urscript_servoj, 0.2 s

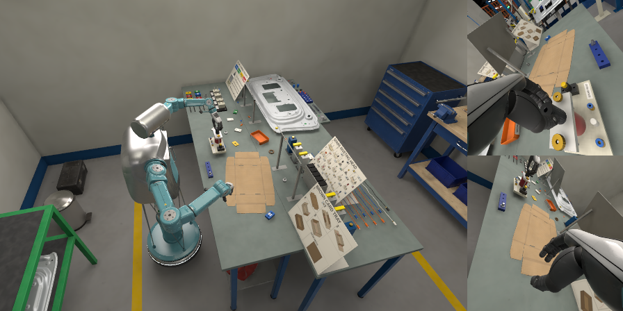R joints 75 84 -68 114 105 -60 -26, 413 -335 248, 0 0 -100, 62 78 0, 40, tips 15 19 124, 24 74 125, 7 74 125. L joints 72 66 -70 74 113 -67 -61, 504 404 177, 0 0 -100, -50 87 0, 23, tips 20 -27 124, 23 -66 126, 6 -65 126. Torso joints 384. Base. Camera 213 -1251 1466, 18 70 -69, 97 -25 0
servoj([1.3087, 1.4686, -1.1844, 1.9901, 1.8253, -1.0404, -0.4456]) # right
rq_move(149) # right
set_thumb([0.015, 0.019, 0.124]) # right
set_index([0.024, 0.074, 0.125]) # right
set_middle([0.007, 0.074, 0.125]) # right
servoj([1.2539, 1.1559, -1.2141, 1.2954, 1.9791, -1.1628, -1.0640]) # left
rq_move(193) # left
set_thumb([0.020, -0.027, 0.124]) # left
set_index([0.023, -0.066, 0.126]) # left
set_middle([0.006, -0.065, 0.126]) # left
set_torso([0.384])
set_base([0.000, 0.000, 0.0000])

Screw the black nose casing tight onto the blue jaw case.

servoj([1.3087, 1.4669, -1.1844, 1.9886, 1.8248, -1.0409, -0.4453]) # right
set_thumb([0.015, 0.020, 0.124]) # right
servoj([1.2549, 1.1522, -1.2138, 1.2876, 1.9809, -1.1697, -1.0735]) # left
rq_move(233) # left
set_thumb([0.012, -0.041, 0.120]) # left
set_index([0.023, -0.058, 0.124]) # left
set_middle([0.006, -0.059, 0.124]) # left
set_base([0.000, 0.000, 0.0003])
